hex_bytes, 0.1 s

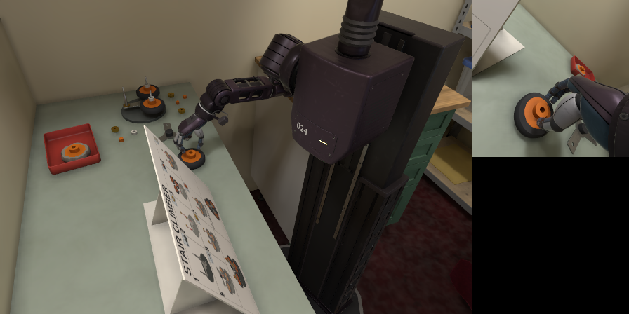R -126 690 847, 0 100 -1, -96 0 -28, 37, tips 13 15 105, 20 64 105, 5 64 105, -8 34 55, -18 33 50. Base. Camera 746, 2 65 76, 100 -2 0

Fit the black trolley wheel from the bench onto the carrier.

7FF7FF83B8008008009397FF81F8007FF7DB8008007E0800800800800800800800800800800
